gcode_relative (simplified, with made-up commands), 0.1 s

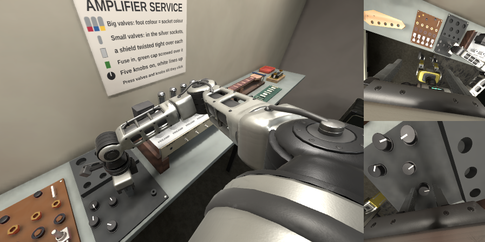R 397 -121 17, 0 0 -100, 95 -32 0, 40. L 373 155 578, 0 0 -100, 0 -100 0, 110. Base. Head -48 38. Camera 98 -64 498, 53 -59 -61, -74 -67 0

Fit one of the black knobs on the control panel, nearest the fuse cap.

T1 G91 G1 X0.0 Y0.0 Z0.0 A0.0 B0.0 C0.5 S0.0
